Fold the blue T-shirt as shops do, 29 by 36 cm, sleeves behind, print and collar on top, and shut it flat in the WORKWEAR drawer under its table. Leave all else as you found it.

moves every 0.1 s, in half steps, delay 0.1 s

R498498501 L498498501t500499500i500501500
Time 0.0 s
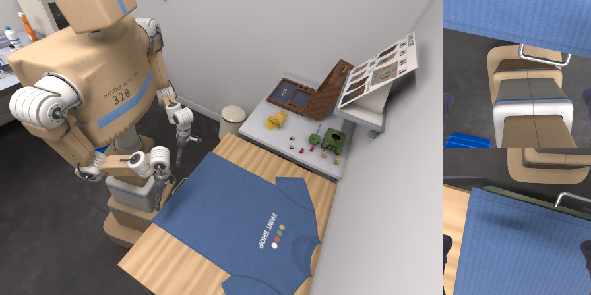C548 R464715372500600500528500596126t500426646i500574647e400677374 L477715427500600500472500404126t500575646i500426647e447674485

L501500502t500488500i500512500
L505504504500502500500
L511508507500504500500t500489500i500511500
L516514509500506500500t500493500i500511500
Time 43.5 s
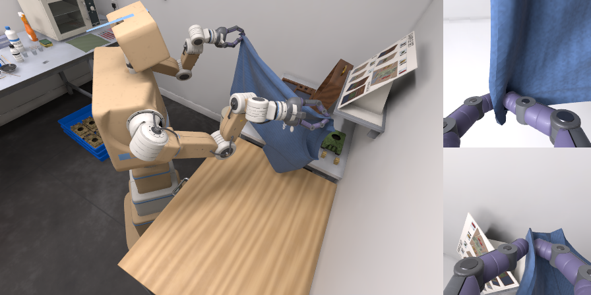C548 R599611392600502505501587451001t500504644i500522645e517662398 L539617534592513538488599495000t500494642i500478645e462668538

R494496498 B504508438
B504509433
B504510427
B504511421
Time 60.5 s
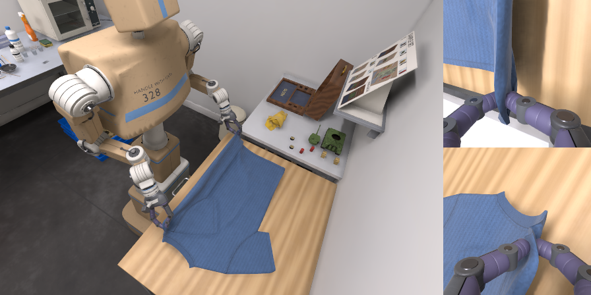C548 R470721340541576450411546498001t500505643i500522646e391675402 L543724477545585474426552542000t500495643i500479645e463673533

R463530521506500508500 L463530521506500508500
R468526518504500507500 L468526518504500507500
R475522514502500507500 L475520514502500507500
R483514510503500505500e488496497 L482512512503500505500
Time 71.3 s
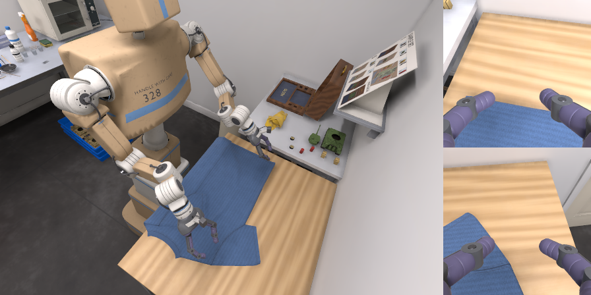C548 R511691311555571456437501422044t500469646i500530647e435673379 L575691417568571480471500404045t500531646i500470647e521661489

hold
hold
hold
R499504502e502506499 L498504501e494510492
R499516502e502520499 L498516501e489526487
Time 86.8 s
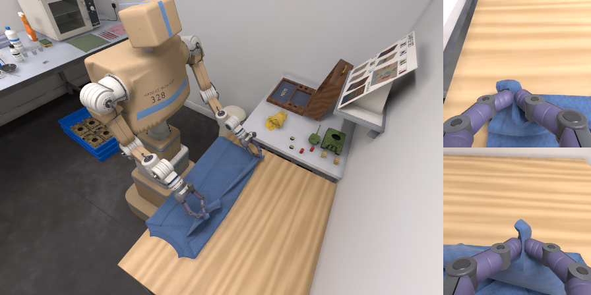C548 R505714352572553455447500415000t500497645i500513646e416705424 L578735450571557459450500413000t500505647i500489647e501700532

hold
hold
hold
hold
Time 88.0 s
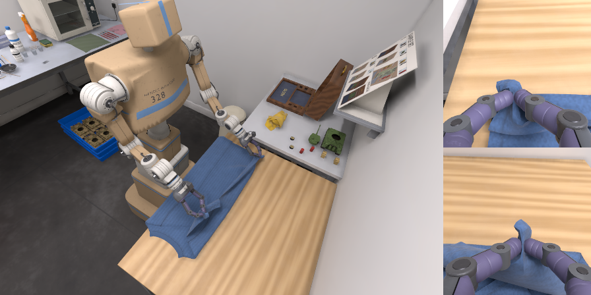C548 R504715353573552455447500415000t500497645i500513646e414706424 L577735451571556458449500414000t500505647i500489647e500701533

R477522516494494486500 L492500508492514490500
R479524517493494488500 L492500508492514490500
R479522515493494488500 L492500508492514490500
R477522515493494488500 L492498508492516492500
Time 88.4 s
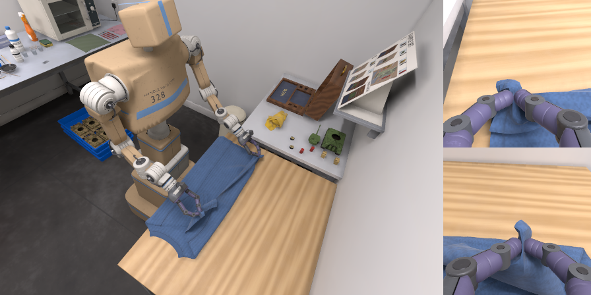C548 R500720356578543455450500413000t500497645i500513646e404706426 L576736452570549449441500419000t500505647i500489647e499702540

R475524514493496488500 L492500508492516492500
R477522515493496488500 L492498508492514492500
R477522515494496486500 L492500508490514491500
R477522515494496486500 L492500508490514491500
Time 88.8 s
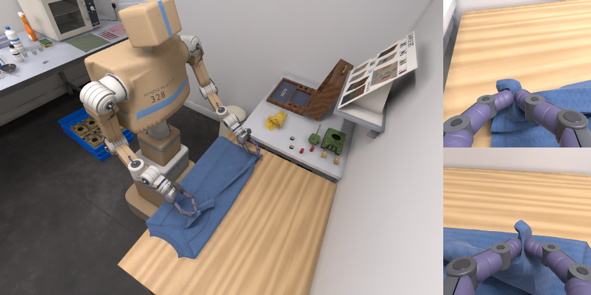C548 R496725359583534456453500412000t500497645i500513646e396706429 L574736453567542439433500426000t500505647i500489647e499702546

R477524515493496488500 L492502506492514492500
R478524513493496488500 L492502508492514492500
R478522513493496488500 L492502508491514494500
R478522513495498488500 L492502508491514494500
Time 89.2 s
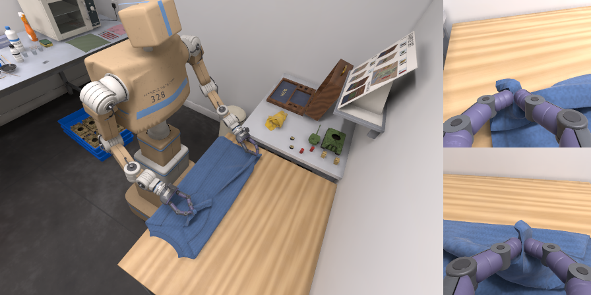C548 R491730362587524457456500410000t500497645i500513646e391705431 L572736454563534430426500433000t500505647i500489647e499701551

R482518512494498490500 L492502506493512494500
R485516508496498493500 L493500504493510494500
R488510507497498495500 L495498503
R493506504 L497498503497504497500
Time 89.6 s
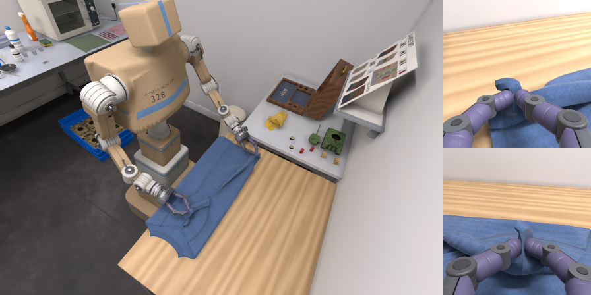C548 R488734364589516458457500410000t500497645i500513646e388704431 L571737455558527423420500440000t500505647i500489647e500700553

R495502503499500498500
hold
hold
hold
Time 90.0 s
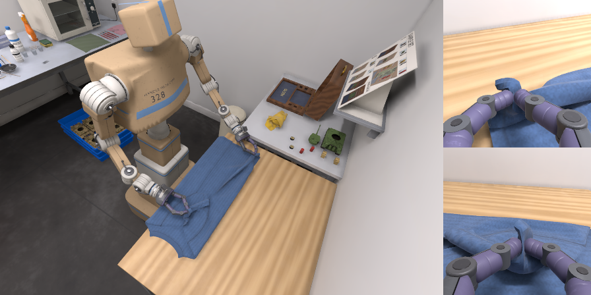C548 R487735364590514458458500409000t500497645i500513646e387704431 L571737455557525422419500441000t500505647i500489647e500700554

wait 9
R498498501
R495500505 L498498501
R490502506 L499500502498500499500
R486502506499500498500 L499502502497500497500
R486502506 L499500502497500497500
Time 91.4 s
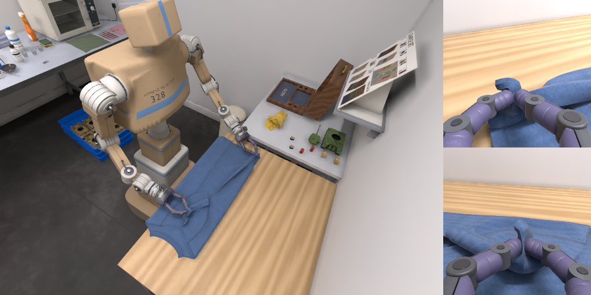C548 R486736365590514458458500409000t500497645i500513646e387704431 L571737455557525422419500441000t500505647i500489647e500700554

R490502506 L498500501
R493500504 L499500502498500499500
hold
R496498501
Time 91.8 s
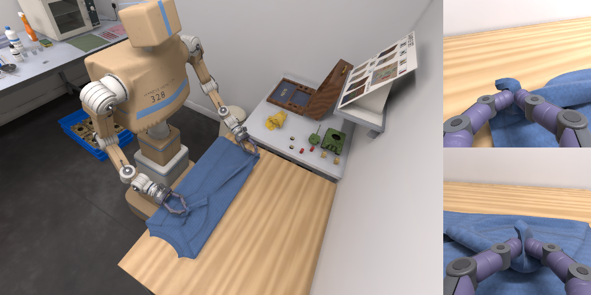C548 R484736366590513458458500409000t500497645i500513646e385703432 L571738456557523421419500441000t500505647i500489647e500700553

R498498501
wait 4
Rt500525483i500461474 L498498501t500470479i500542470
Rt500507493i500478488 Lt500489491i500522487
Rt500485500i500503499 Lt500512498i500496498
Rt500477501i500513501 Lt500520500i500485500
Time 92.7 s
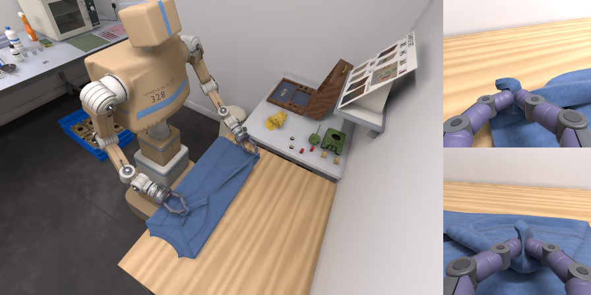C548 R484737366590513458458500409000t500497645i500513646e385703432 L571738456557523421419500441000t500506646i500489647e500700553

Rt500477502i500517502 Lt500522500i500481501
Rt500487501i500513502 Lt500513501i500486502
Rt500497501i500505501 Lt500504500i500495501
Ri500501500 Lt500499500
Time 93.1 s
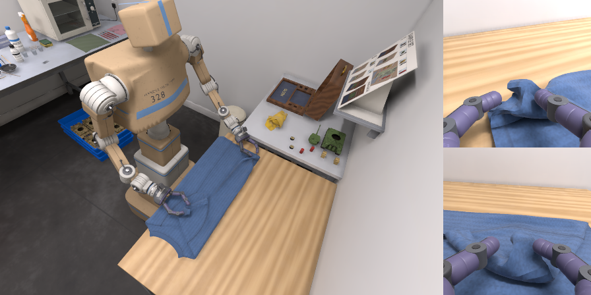C548 R484737366590513458458500409036t500473646i500525646e385703432 L571738456557523421419500441036t500527646i500475646e500700553

Ri500499500
Rt500501500i500499500 Lt500499500
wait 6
R493498504 L495496505
R485496508 L489494511
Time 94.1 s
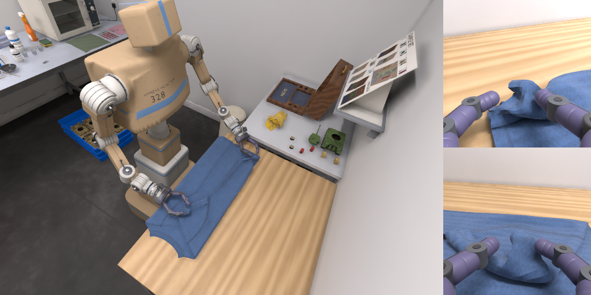C548 R484737366590513458458500409035t500474646i500525646e385703432 L571738456557523421419500441035t500526646i500474647e500700553

R475492514 L482492522
R471488517 L476490527
R475482516504500507500 L475482524503498503500
R480476511508502515500 L476476520509494506500
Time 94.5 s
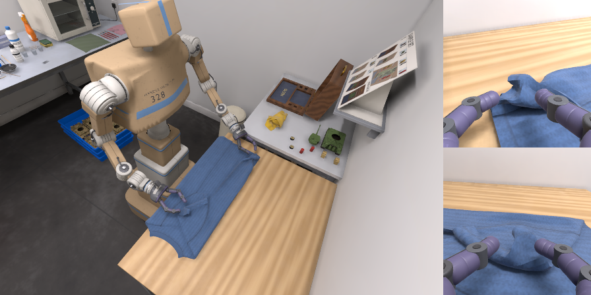C548 R479735369590513458458500409035t500474646i500525646e382702435 L567737460557523421419500441035t500526646i500474647e497700558

R483470508509504519500 L481470518512492508500
R486466506509504519500 L482466514512494508500e501490525
R490468506508502517500 L485468510511496507500e507490521
R493474504507502512500 L487474509509496506500
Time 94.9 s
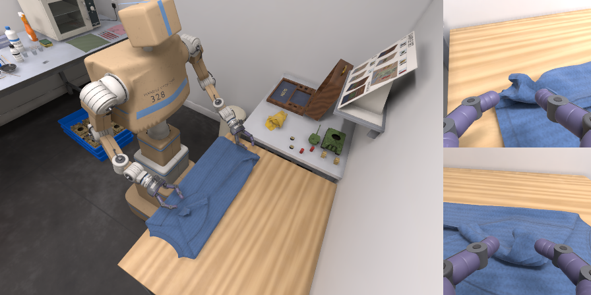C548 R476730371586528457456500410035t500474646i500525646e378699440 L563731463559533426422500437035t500526646i500474647e495699564

R495482503504502507500 L492482506505496504500
R496486501503502505500 L493486502503498503500
R498492501 L496490501
hold
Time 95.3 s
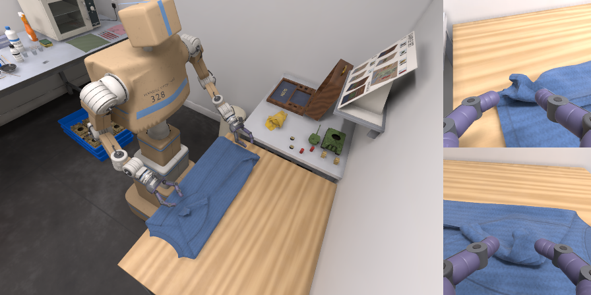C548 R475727371584534457455500411035t500474646i500525646e377698441 L562728464560538429423500436035t500526646i500474647e496698566

hold
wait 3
R498498499 L496498499
hold
L498498499
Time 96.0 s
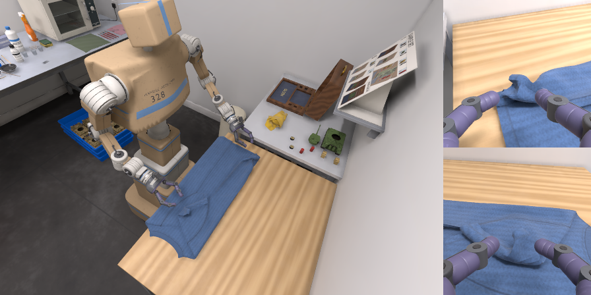C548 R475727371584534457455500411035t500474646i500525646e377698441 L562728464560537429423500436035t500526646i500474647e496698566

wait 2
R498496499 L498496499
R498486499e495490495 L498486499e476502487
R498470499e491474489 L498470499e452496477
R498458501e489460489 L498456501e442486468
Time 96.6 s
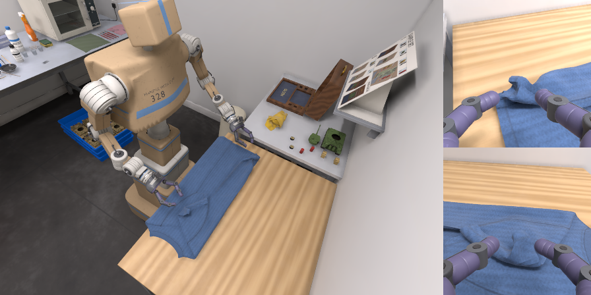C548 R475725371584534457455500411035t500474646i500525646e377698441 L562726464560537429423500436035t500526646i500474647e494698565

R498456501e491456489 L498454501e447478467
R498462499e492460490 L498462501e455478467
R498478499e494476492 L498478499e461490467
L500492500e473502476
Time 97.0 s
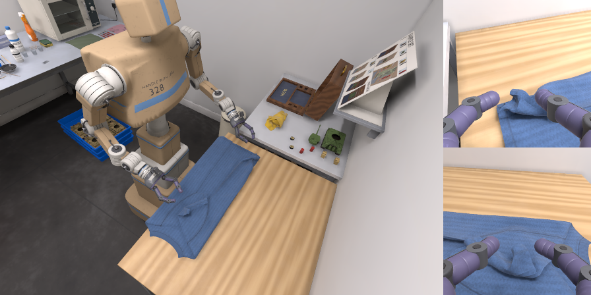C548 R475717371584534457455500411035t500474646i500525646e375689439 L562718464560537429423500436035t500526646i500474647e484695558

hold
R499496502 L498496501
hold
hold
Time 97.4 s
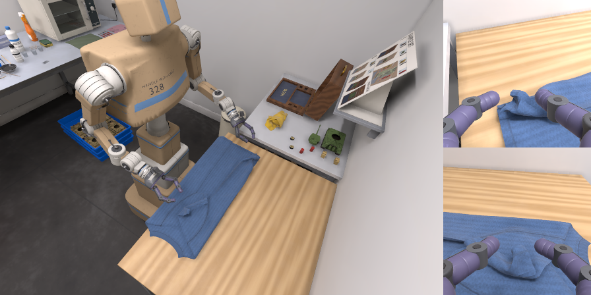C548 R475717371584534457455500411035t500474646i500525646e375688438 L562718464560537429423500436035t500526646i500474647e480695555

B502500493
B506499477
B511498459
B515498446
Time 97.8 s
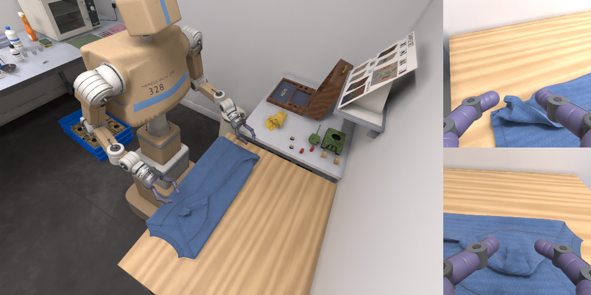C548 R471716369582534454451500413035t500474646i500525646e374688439 L562718458556537426421500439035t500526646i500474647e483695553

B516498444
B514498450
B510498465
hold
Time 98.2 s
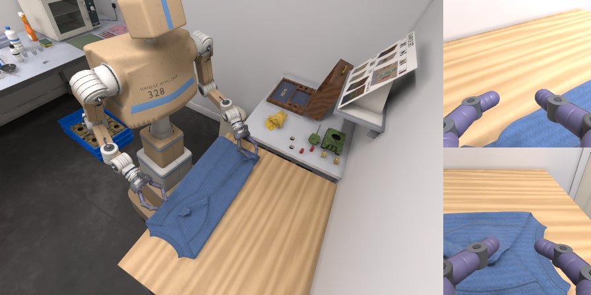C548 R459717360574534442438500421035t500474646i500525646e373688445 L562718434545538419412500452035t500526646i500474647e498695541

hold
hold
hold
hold
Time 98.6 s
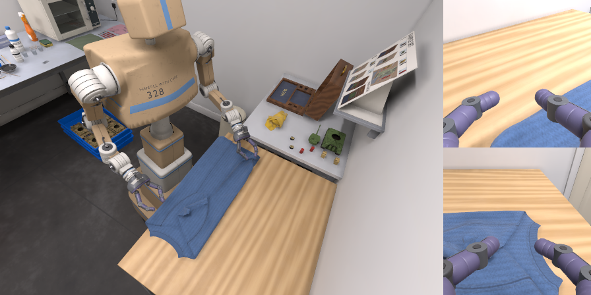C548 R457716359573534441437500422035t500474646i500525646e373688446 L561718433544537418412500453035t500526646i500474647e500695539

hold
hold
hold
R502498501499496504500t500493500i500507500 L499498504504504499500t500507500i500493500
R508500500497490510500 L503500505509510498500
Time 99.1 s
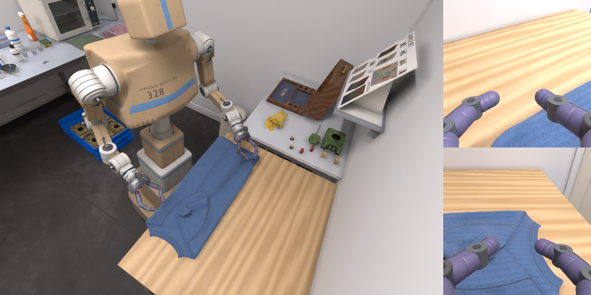C548 R458717359573534441437500422035t500474646i500525646e373688446 L561718433544537418412500453035t500526646i500474647e500695538

R514500502498482516500 L507500506514516495500
R516502500496476522500i500503500 L510502509520520495500
R519502499496472524500 L511502511522522494500
R519504499498472524500 L509502511522522494500
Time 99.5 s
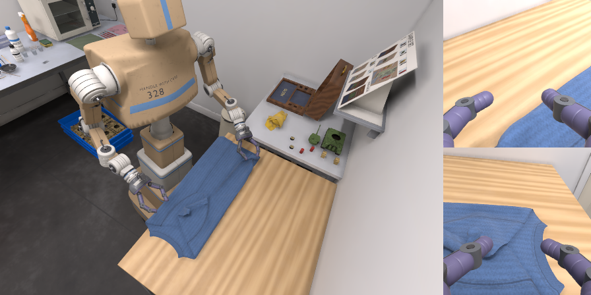C548 R461717359576541449447492415048t500467646i500532647e371690438 L562719434536545418408506462049t500533646i500468647e508693540

R518502501498472524500 L509502513522524494500
R518502501496474524500 L509502513522524496500
R520502501496472524500 L509502511524524496500
R521502499498472524500 L510500509524522494500
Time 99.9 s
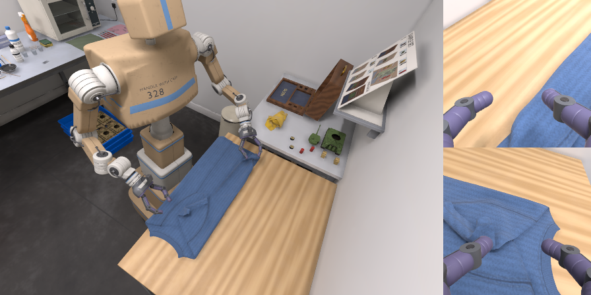C548 R465719359576553462467482407049t500467646i500533647e368691422 L564720436525556421403515479049t500533646i500467647e520688541

R519502499498474524500 L508502510522522494500
R519502499496474524500 L508502510522524496500
R520504501496472524500 L508502510522524496500
R520502501497472526500 L509502511522524496500
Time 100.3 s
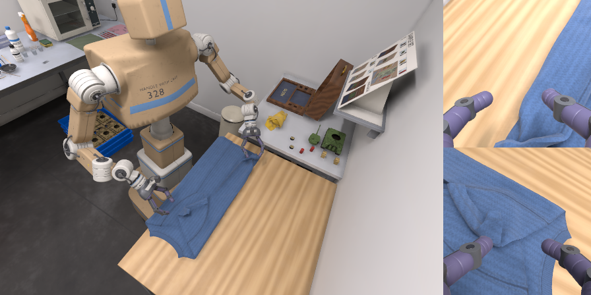C548 R469720360572565475489475404049t500467646i500533647e371690403 L566722438515568428402521499049t500533646i500467647e531682538

R521502499497474526500 L509502511524522494500
R521502499498474524500 L508502508524522494500
R522502502498472524500e559468419 L508502508524524494500
R522502502498472524500e559460421 L508502510522524496500
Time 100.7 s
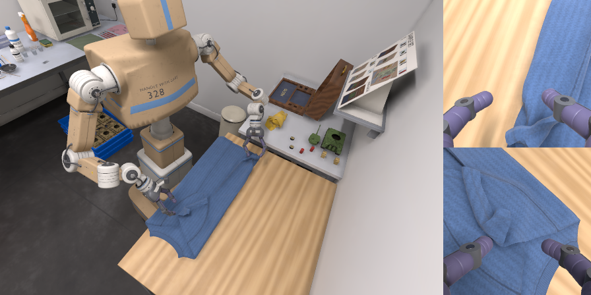C548 R474722360563576485512471405049t500467646i500533647e380686386 L568723440507579439404523518049t500533646i500467647e540676532

R521502499495472526500e561456428 L508500510522524496500e535460462
R520502501495472526500e565456437 L508500510522522494500e537454462
R522502502498472524500e571454445 L508502510522522494500e536452460
R522502502498474524500e570448449 L508502510522522494500e531452457
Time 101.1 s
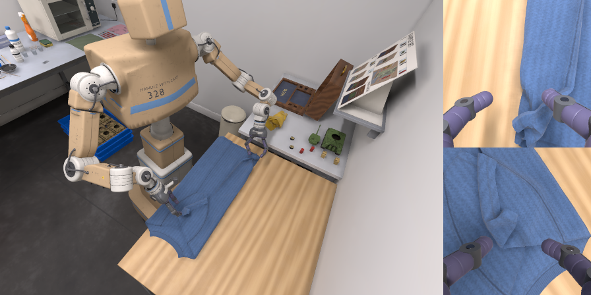C548 R478723360551586494536472411049t500467646i500533647e393677371 L570724442501587451410522538049t500533646i500467647e547668525

R522502504498474524500e569438451 L506502508522522494500e525452453
R520502501496474524500e570434455 L506502508522524494500e521454448
R520502501496474524500e575436467 L506502510524524496500e515456446
R522502502498472524500e581438478 L506502510522522496500e511456445
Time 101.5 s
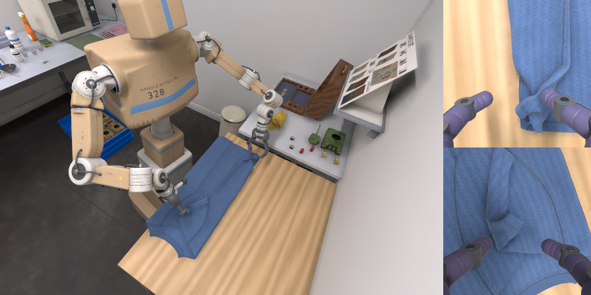C548 R483725360536593499556478420049t500467646i500533647e406666362 L572726444498594466419518555049t500533646i500467647e553659517

R522502504498472524500e585440492 L508502510522522494500e507456444
R522502504496474524500e586444503 L506502510522522494500e502458440
R522502504495474526500e591448515 L506502510522522494500e495460434
R520502501496474524500e593452525 L506502510522522494500e489464435
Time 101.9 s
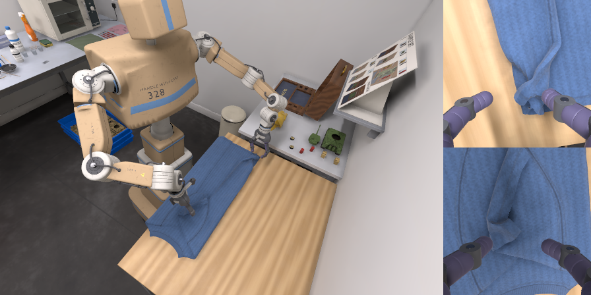C548 R487726360519598502574487434049t500467646i500533647e422653359 L574727447497598483429510570049t500533646i500467647e555651506

R518500503496476522500e583456531 L504500507521520493500e484468438
R512500503496482515500e566466531 L502500507516514496500
R508498502497488512500e552474529 L498498506511510497500
R504496501498492506500e536484520 L496498505507508498500
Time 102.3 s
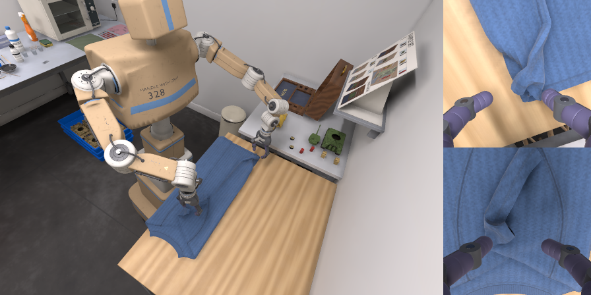C548 R491727361503600501585498447049t500467646i500533647e438645365 L575728448499600497440502580049t500533646i500467647e553644496

R501496502499496504500 Le495490482
L497496503
hold
hold
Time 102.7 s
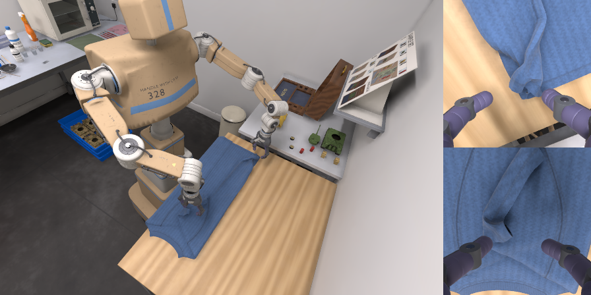C548 R492727360500600500587500450049t500467646i500533647e443643367 L576728449500600500443500582049t500533646i500467647e552643493

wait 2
R495498505 L493498504
L492498506
R495498505
hold
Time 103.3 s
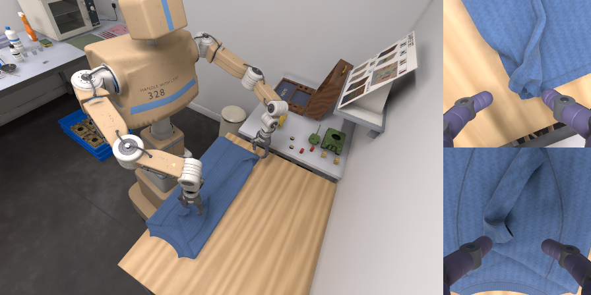C548 R492727361500600500587500450049t500467646i500533647e442643367 L575729449500600500443500582049t500533646i500467647e552643494

hold
hold
R493498502t500488500i500512500 L495496505t500512500i500488499
R490498506t500482500i500518500 L494498509t500518500i500482499
R490498508e497492497 L493498511i500484500
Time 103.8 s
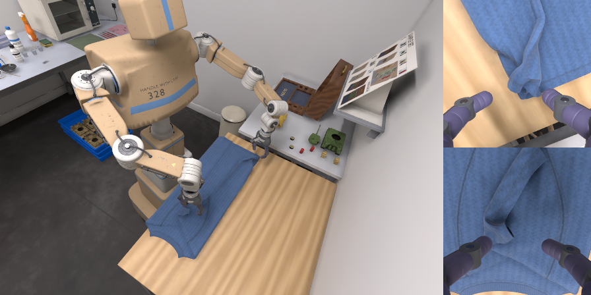C548 R492727361500600500587500450054t500464646i500535647e442643367 L575728449500600500443500582054t500536646i500465647e552643494

R490500508e497490495 L493498511e501494502
R490498506e499494498 L493498511e504492501
R490498506e499496498 L494498509e502494501
R491498504e499496498 L494498509e500494500
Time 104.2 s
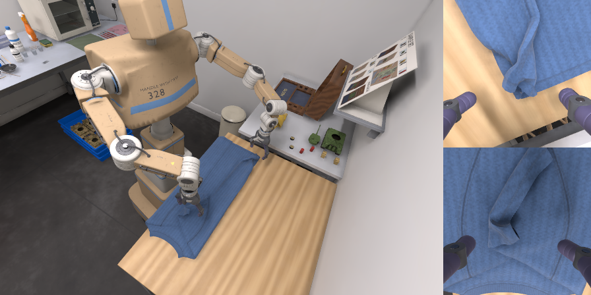C548 R490728362500600500587500450084t500449646i500550647e440642365 L575729451500600500443500582084t500551646i500450647e554643496

R490500506e496496499 L493500511
R490500508e498498499 L493500511
R490500508e501492498 L493500511
R490498506 L494498509e502494501
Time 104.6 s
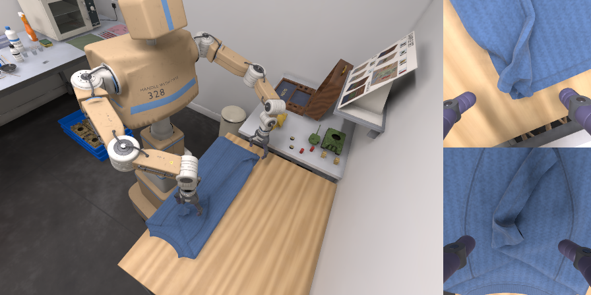C548 R489728363500600500587500450084t500449646i500550647e439642364 L574729452500600500443500582085t500551646i500450647e555642498

R491498504 L494498509e502492501
L494496507e501494498
R495498503
hold
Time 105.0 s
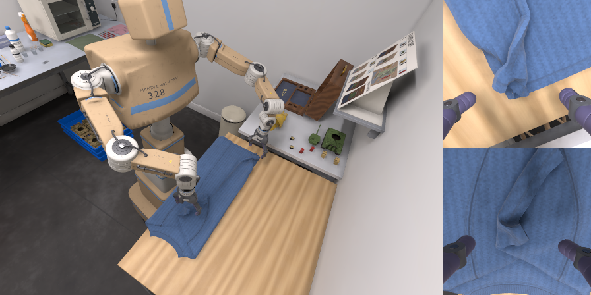C548 R488728363500600500587500450084t500449646i500550647e438641363 L573730454500600500443500582085t500551646i500450647e556641500

hold
hold
hold
L498496501
R498496501
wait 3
R496502501 L498502501
R496506501e505496504 L497508503
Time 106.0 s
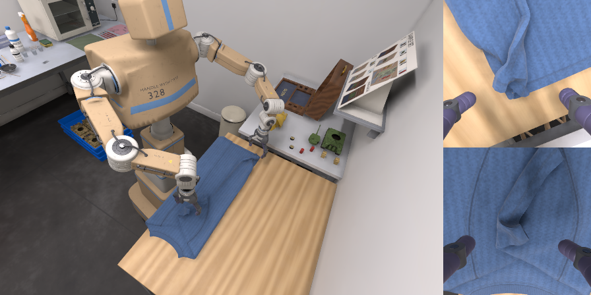C548 R488728363500600500587500450084t500449646i500550647e438641363 L573730454500600500443500582085t500551646i500450647e556641500

R493514502e505498504 L499516504
R495518503e505502505 L499520504
R493522504 L496522505
R493522502 L496522505
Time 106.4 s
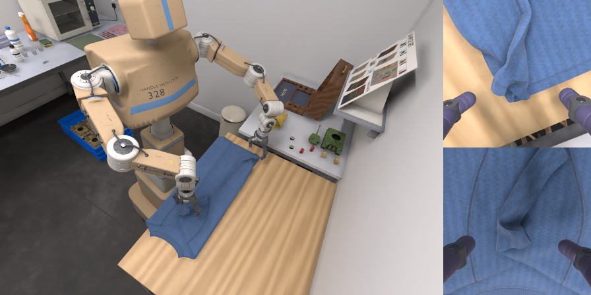C548 R487732363500600500587500450084t500449646i500550647e438641363 L574733454499600500443500582085t500551646i500450647e555643499

R493522502 L497522503
R493522504 L495520505
R488516507 L490514508
R483506510 L486506515
